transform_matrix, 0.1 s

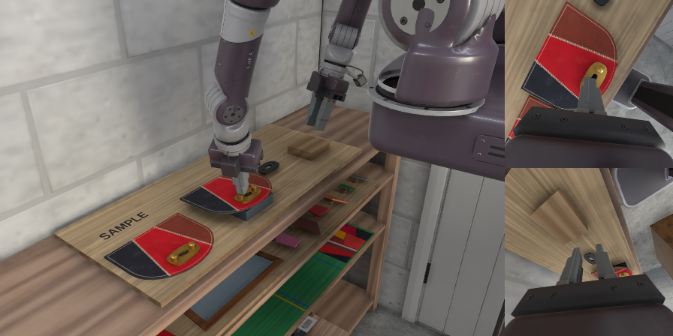R 401 -242 117, 13 30 -95, -90 44 1, 27. L 416 61 74, 11 -34 -94, -96 -28 -1, 0. Base. Camera -60 722 539, 50 -73 -46, -83 -56 -1
right matrix: -0.416 -0.899 0.135 0.401 -0.849 0.437 0.296 -0.242 -0.325 0.009 -0.946 0.117; gripper: 0.027
left matrix: 0.262 -0.959 0.108 0.416 -0.898 -0.283 -0.336 0.061 0.352 -0.009 -0.936 0.074; gripper: 0.000
base: 0.000 0.000 0.000

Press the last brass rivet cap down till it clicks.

right matrix: -0.417 -0.899 0.131 0.403 -0.849 0.437 0.296 -0.242 -0.323 0.012 -0.946 0.116
left matrix: 0.265 -0.959 0.100 0.415 -0.898 -0.284 -0.336 0.060 0.350 -0.001 -0.937 0.064
